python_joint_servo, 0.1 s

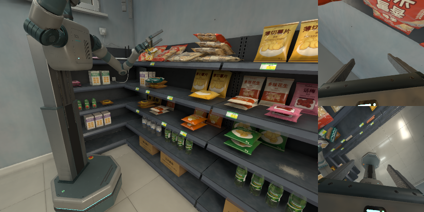R joints 141 7 -93 80 140 -101 77, 439 59 1560, 0 0 -100, 0 -100 0, 128. L joints 22 54 1 126 -26 -47 -89, 636 529 1506, 80 30 51, -9 91 -40, 128. Torso joints 880. Camera 728 -966 1249, -7 95 -30, 100 7 1
right.servo_j([2.467, 0.114, -1.622, 1.389, 2.444, -1.768, 1.342])
right.gripper.move(0.128)
left.servo_j([0.375, 0.938, 0.015, 2.205, -0.446, -0.826, -1.545])
left.gripper.move(0.128)
torso.move(0.880)

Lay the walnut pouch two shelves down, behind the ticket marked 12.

left.servo_j([0.471, 0.780, -0.011, 2.210, -0.535, -0.998, -1.551])
